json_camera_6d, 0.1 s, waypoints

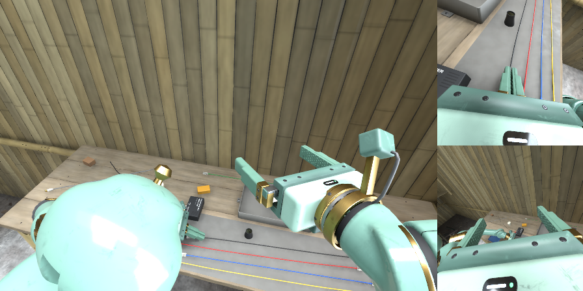R 90 23 382, -37 -40 84, 93 -15 34, 110. L -65 330 890, 82 49 30, -7 61 -79, 2. Camera 823, -1 -79 -62
{"right": {"position": [0.090, 0.023, 0.382], "rotation": [0.009, -0.905, -0.426, 0.928, -0.151, 0.341], "gripper": 0.110}, "left": {"position": [-0.065, 0.330, 0.890], "rotation": [0.570, -0.625, -0.533, -0.070, 0.610, -0.790], "gripper": 0.002}}

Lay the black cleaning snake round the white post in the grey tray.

{"right": {"position": [0.089, 0.023, 0.382], "rotation": [0.011, -0.908, -0.418, 0.928, -0.146, 0.342], "gripper": 0.110}, "left": {"position": [-0.061, 0.320, 0.884], "rotation": [0.568, -0.628, -0.531, -0.071, 0.606, -0.792], "gripper": 0.000}}
